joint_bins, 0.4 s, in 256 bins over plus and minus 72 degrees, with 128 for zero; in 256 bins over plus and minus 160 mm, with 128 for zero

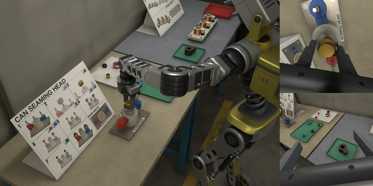R joints 4 59 34 124 -65 75 -31, 373 -266 323, 50 80 -34, 86 -50 9, 110. L joints 24 110 -37 111 -77 73 -87, 305 483 129, 0 0 -100, -99 11 0, 44. Torso joints 436. Base. Camera -478 1060 1004, 59 -48 -65, -64 -77 -1

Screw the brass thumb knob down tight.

128 128 128 128 128 128 128 255 122 132 130 128 131 124 208 102 128 128 128 128
